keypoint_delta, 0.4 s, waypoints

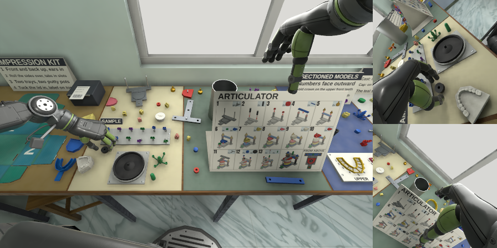R 204 203 318, 0 100 -1, -10 1 100, 96, tips 15 -12 123, 21 106 124, 4 106 125, -13 107 122, -28 104 102. L -315 534 327, 0 100 -1, -100 0 -8, 36, tips 15 -21 124, 24 -72 125, 6 -73 125, -10 -40 66, -21 -39 60. Base. Camera 561, 0 77 64, 100 0 0

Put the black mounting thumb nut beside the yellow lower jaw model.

R500500500t500500500i500500500r500500500 L500510500495501499504501500t500500500i500500500m500500500r500500500l501500499
